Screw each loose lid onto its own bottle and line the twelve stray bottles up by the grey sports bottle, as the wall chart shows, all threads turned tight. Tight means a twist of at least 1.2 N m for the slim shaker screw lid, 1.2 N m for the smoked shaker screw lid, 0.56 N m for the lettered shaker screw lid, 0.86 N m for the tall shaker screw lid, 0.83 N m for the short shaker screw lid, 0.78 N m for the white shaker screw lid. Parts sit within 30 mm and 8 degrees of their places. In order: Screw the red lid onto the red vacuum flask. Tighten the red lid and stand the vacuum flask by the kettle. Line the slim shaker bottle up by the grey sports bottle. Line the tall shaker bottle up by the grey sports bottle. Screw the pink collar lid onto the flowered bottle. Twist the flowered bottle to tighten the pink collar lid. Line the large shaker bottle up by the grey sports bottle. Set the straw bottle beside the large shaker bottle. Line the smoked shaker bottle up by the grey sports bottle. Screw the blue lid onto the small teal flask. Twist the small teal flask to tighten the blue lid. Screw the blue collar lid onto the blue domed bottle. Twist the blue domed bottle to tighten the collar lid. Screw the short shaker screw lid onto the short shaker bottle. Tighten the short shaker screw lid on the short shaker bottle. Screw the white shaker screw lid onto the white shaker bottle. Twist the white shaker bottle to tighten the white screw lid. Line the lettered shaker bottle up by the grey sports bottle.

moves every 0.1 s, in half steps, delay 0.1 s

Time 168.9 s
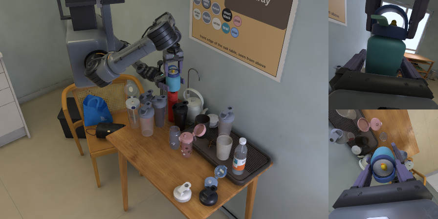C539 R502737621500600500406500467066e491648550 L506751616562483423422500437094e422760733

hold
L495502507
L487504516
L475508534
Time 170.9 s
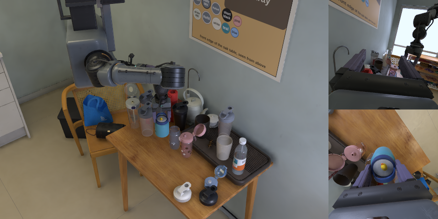C539 R486798592500600501400500493066e501690531 L471765669582483446445500417094e382730758

R497580495e500574498
R500556500e501546506
R502532500500500498500e501522504
R502514500e501506504
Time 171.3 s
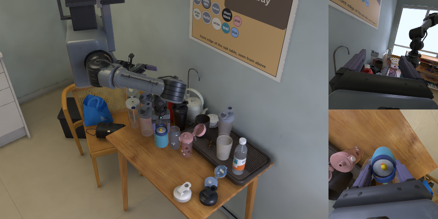C539 R486812591500600501400500493066e501701531 L471765669582483446445500417094e382730758

Re500502500
L500500500
hold
hold
R500508498
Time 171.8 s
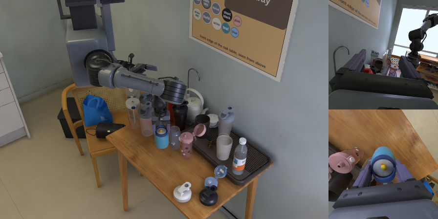C539 R486812591500600501400500493066e501702531 L471765669582483446445500417094e382730758

R500520498
R500536500e495538497
R502548500e491552494
R500552498e494542501
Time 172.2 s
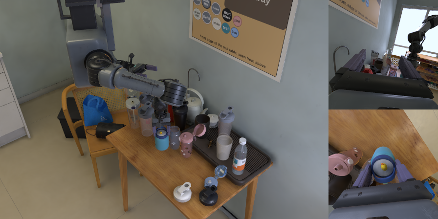C539 R486819591500600501400500493066e500709531 L471765669582483446445500417094e382730758

R502546498500498500500
R500536500
R500526500
R500516500
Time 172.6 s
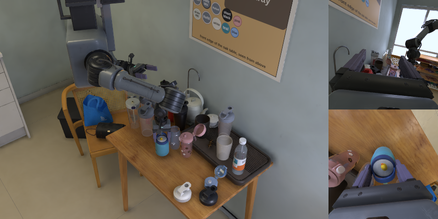C539 R486828591500600501400500492066e500714532 L471765669582483446445500417094e382730758

R500510500
R500504500
hold
hold
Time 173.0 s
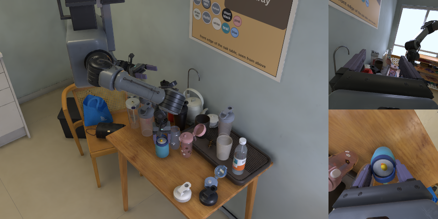C539 R486830591500600501400500492066e500716533 L471765669582483446445500417094e382730758

R500502500500502500513
hold
hold
hold
hold
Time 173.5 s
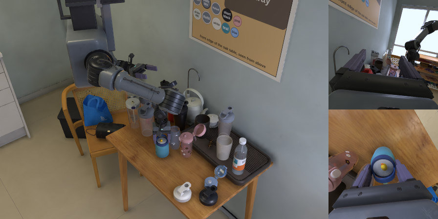C539 R486830591500600501400500493076e500716533 L471765669582483446445500417094e382730758

hold
hold
hold
R500488500500500500507
R500474500
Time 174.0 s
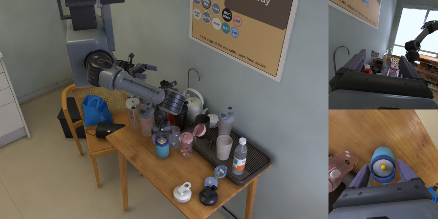C539 R486830591500600501400500493079e500715533 L471765669582483446445500417094e382730758

R502456498
R502440500
R500434500e504456489
R500440498e504456493
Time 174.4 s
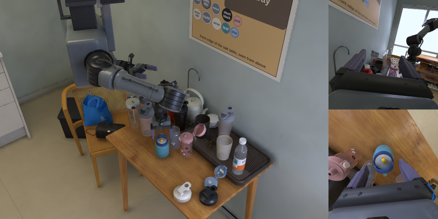C539 R486817591500600501400500493086e500708530 L471765669582483446445500417094e382730758

R513458488
R527480477500502502500
R548494457500508502500
R567500440500512500500
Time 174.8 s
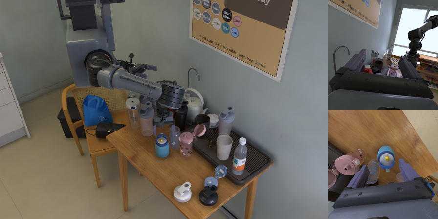C539 R492812586499600501400499496086e498702523 L471765669582483446445500417094e382730758

R577504430500514500500
R582504429500514500500
R584502429500516500500e477484463
R584502427498520500500
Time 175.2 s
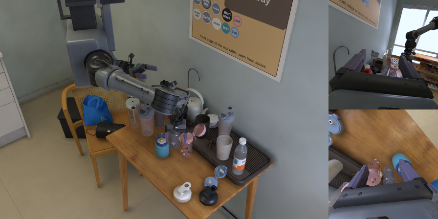C539 R510812570499600501400499507086e492700513 L471765669582483446445500417094e382730758

R584502427498520498500e480506476
R582504427500518498500e480514476
R580510424500518500500
R580514426498518500500
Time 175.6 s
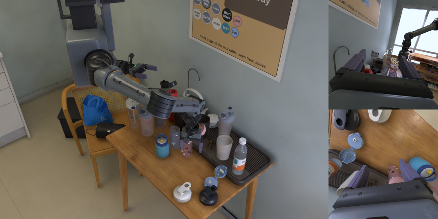C539 R526813556500600501402499520086e489701509 L471765669582483446445500417094e382730758

R581522431498516500500
R576538436500514500500
R564548446500512498500
R548554457498508498500
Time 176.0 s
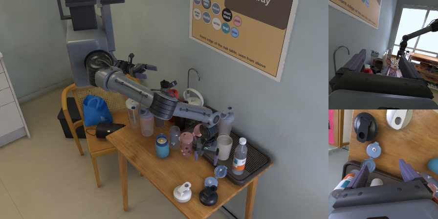C539 R545821540499600501405499532086e492707514 L471765669582483446445500417094e382730758

R529546475
R515532489
R505516495
hold
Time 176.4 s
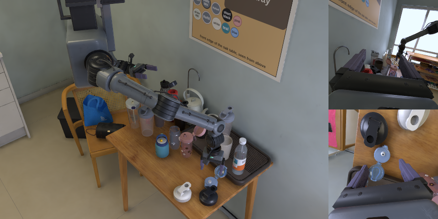C539 R549828536500600500406500534086e494712519 L471765669582483446445500417094e382730758

hold
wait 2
R500510498500502500500
R501524496500504500500
R502544498500504500500
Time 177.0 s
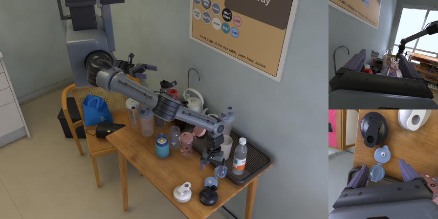C539 R550830536500600500406500535086e494714519 L471765669582483446445500417094e382730758

R502560498500504500500e509540535
R502568498e510546543
R500566500
R500552500
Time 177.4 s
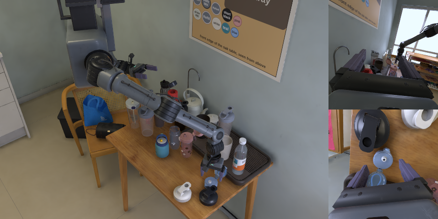C539 R550841535500600500407500537086e495721526 L471765669582483446445500417094e382730758

R500540500
R502528500
R500520500
R500510500
